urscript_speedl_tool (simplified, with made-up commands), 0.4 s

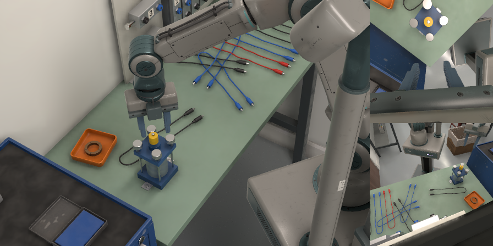R -120 1065 956, 0 100 -1, 98 0 21, 46. Base. Camera 1336, -4 74 67, 100 5 0

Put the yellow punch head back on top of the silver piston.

halt
